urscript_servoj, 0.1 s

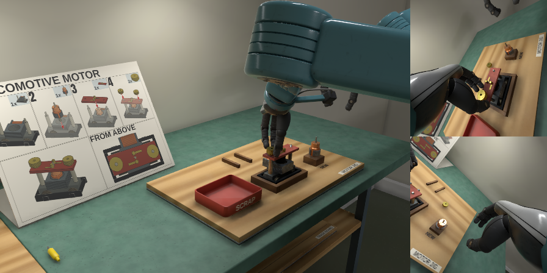R joints 119 54 -111 131 59 -77 91, 467 -212 171, 0 0 -100, 99 -15 0, 41, tips 15 19 124, 24 75 125, 7 75 125. L joints 109 30 -113 105 70 -41 43, 515 46 116, 0 1 -100, -72 69 1, 33, tips 15 -23 124, 24 -71 125, 6 -71 125. Torso joints 296. Base. Camera 114 822 472, 57 -74 -36, -79 -61 1
servoj([2.0683, 0.9352, -1.9394, 2.2812, 1.0251, -1.3421, 1.5880]) # right
rq_move(145) # right
set_thumb([0.015, 0.019, 0.124]) # right
set_index([0.024, 0.075, 0.125]) # right
set_middle([0.007, 0.075, 0.125]) # right
servoj([1.9057, 0.5243, -1.9636, 1.8241, 1.2267, -0.7221, 0.7435]) # left
rq_move(168) # left
set_thumb([0.015, -0.023, 0.124]) # left
set_index([0.024, -0.071, 0.125]) # left
set_middle([0.006, -0.071, 0.125]) # left
set_torso([0.296])
set_base([0.000, 0.000, 0.0000])

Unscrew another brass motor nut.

rq_move(146) # right
set_thumb([0.015, 0.018, 0.124]) # right
servoj([1.8691, 0.5409, -1.9257, 1.7067, 1.6118, -0.6511, 0.1076]) # left
set_index([0.024, -0.070, 0.125]) # left
set_base([0.000, 0.000, 0.0001])
